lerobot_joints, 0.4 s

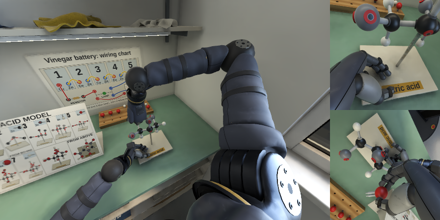R joints 131 51 -122 122 98 -68 -115, 502 -208 252, 81 6 -58, -58 4 -81, 22, tips 15 26 124, 24 63 125, 6 64 125, -10 43 56, -22 42 51. L joints 44 10 -75 100 26 -52 93, 423 -200 33, -24 -70 -67, -97 19 15, 21, tips 15 -28 124, 24 -65 126, 8 -63 124, -10 -40 66, -21 -39 59. Torso joints 710. Base. Head -42 38. Camera 112 -56 584, 58 -52 -62, -67 -74 0
{"right_j1.pos": 131.4, "right_j2.pos": 50.7, "right_j3.pos": -121.7, "right_j4.pos": 121.5, "right_j5.pos": 98.3, "right_j6.pos": -67.8, "right_j7.pos": -115.1, "right_grip.pos": 23, "right_thumb_x.pos": 15.3, "right_thumb_y.pos": 26.5, "right_thumb_z.pos": 124.4, "right_index_x.pos": 23.6, "right_index_y.pos": 63.5, "right_index_z.pos": 124.8, "right_middle_x.pos": 6.3, "right_middle_y.pos": 63.5, "right_middle_z.pos": 125.2, "right_ring_x.pos": -10.1, "right_ring_y.pos": 43.3, "right_ring_z.pos": 56.1, "right_little_x.pos": -22.4, "right_little_y.pos": 42.2, "right_little_z.pos": 50.8, "left_j1.pos": 43.9, "left_j2.pos": 10.5, "left_j3.pos": -75.3, "left_j4.pos": 100.1, "left_j5.pos": 26.5, "left_j6.pos": -51.9, "left_j7.pos": 93.3, "left_grip.pos": 22, "left_thumb_x.pos": 15.4, "left_thumb_y.pos": -28.2, "left_thumb_z.pos": 124.2, "left_index_x.pos": 23.9, "left_index_y.pos": -64.9, "left_index_z.pos": 125.6, "left_middle_x.pos": 8.2, "left_middle_y.pos": -63.3, "left_middle_z.pos": 123.5, "left_ring_x.pos": -9.8, "left_ring_y.pos": -40.0, "left_ring_z.pos": 65.8, "left_little_x.pos": -21.5, "left_little_y.pos": -39.0, "left_little_z.pos": 59.4, "t1.pos": 710.3, "forward.pos": 0.0, "left.pos": 0.0, "turn_left.pos": 0.0, "pan.pos": -41.9, "tilt.pos": 38.3}

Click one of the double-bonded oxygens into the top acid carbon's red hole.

{"right_j1.pos": 138.9, "right_j2.pos": 48.9, "right_j3.pos": -120.4, "right_j4.pos": 129.3, "right_j5.pos": 110.1, "right_j6.pos": -86.1, "right_j7.pos": -129.4, "right_grip.pos": 8, "right_thumb_x.pos": 14.8, "right_thumb_y.pos": 35.5, "right_thumb_z.pos": 122.4, "right_index_x.pos": 22.9, "right_index_y.pos": 61.7, "right_index_z.pos": 124.6, "right_middle_x.pos": 6.0, "right_middle_y.pos": 56.8, "right_middle_z.pos": 122.5, "right_ring_x.pos": -10.2, "right_ring_y.pos": 43.4, "right_ring_z.pos": 56.0, "right_little_x.pos": -22.1, "right_little_y.pos": 42.2, "right_little_z.pos": 50.7, "left_j1.pos": 43.4, "left_j2.pos": 10.3, "left_j3.pos": -76.1, "left_j4.pos": 98.5, "left_j5.pos": 27.3, "left_j6.pos": -52.2, "left_j7.pos": 93.0, "left_grip.pos": 25, "left_thumb_x.pos": 15.4, "left_thumb_y.pos": -28.1, "left_thumb_z.pos": 124.2, "left_index_x.pos": 23.7, "left_index_y.pos": -65.4, "left_index_z.pos": 125.6, "left_middle_x.pos": 3.7, "left_middle_y.pos": -69.8, "left_middle_z.pos": 128.8, "left_ring_x.pos": -9.9, "left_ring_y.pos": -40.5, "left_ring_z.pos": 65.7, "left_little_x.pos": -21.2, "left_little_y.pos": -39.0, "left_little_z.pos": 59.9, "t1.pos": 709.1, "forward.pos": 0.0, "left.pos": 0.0, "turn_left.pos": 0.0, "pan.pos": -41.8, "tilt.pos": 38.3}
